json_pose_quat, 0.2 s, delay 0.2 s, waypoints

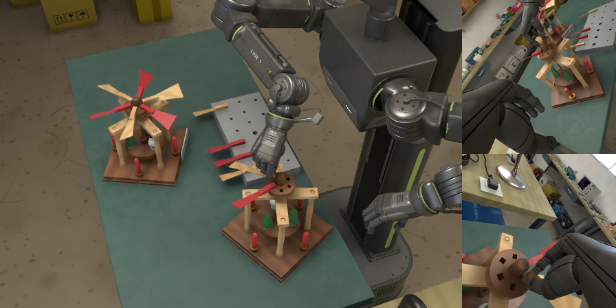R 397 193 227, 2 2 -100, 74 67 3, 0, tips 13 31 105, 14 49 106, 5 38 53, -8 36 47, -19 35 43. L 236 422 262, 0 0 -100, -82 58 0, 36, tips 12 -15 104, 18 -63 105, 3 -64 105, -10 -64 102, -23 -66 92. Base. Camera 739 935 1233, -21 -62 -75, -94 33 -1
{"right": {"position": [0.397, 0.193, 0.227], "rotation": [0.004, 0.407, 0.913, 0.014], "gripper": 0.000, "thumb": [0.013, 0.031, 0.105], "index": [0.014, 0.049, 0.106], "middle": [0.005, 0.038, 0.053], "ring": [-0.008, 0.036, 0.047], "little": [-0.019, 0.035, 0.043]}, "left": {"position": [0.236, 0.422, 0.262], "rotation": [0.000, -0.460, 0.888, -0.001], "gripper": 0.036, "thumb": [0.012, -0.015, 0.104], "index": [0.018, -0.063, 0.105], "middle": [0.003, -0.064, 0.105], "ring": [-0.010, -0.064, 0.102], "little": [-0.023, -0.066, 0.092]}, "base": [0.000, 0.000, 0.000]}

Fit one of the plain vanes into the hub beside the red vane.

{"right": {"position": [0.395, 0.193, 0.210], "rotation": [0.011, 0.434, 0.901, 0.020], "thumb": [0.019, 0.066, 0.085], "index": [0.021, 0.015, 0.085], "middle": [0.005, 0.037, 0.052], "ring": [-0.008, 0.035, 0.047], "little": [-0.018, 0.035, 0.043]}, "left": {"position": [0.236, 0.423, 0.262], "middle": [0.003, -0.065, 0.105], "ring": [-0.010, -0.065, 0.102], "little": [-0.023, -0.067, 0.092]}}
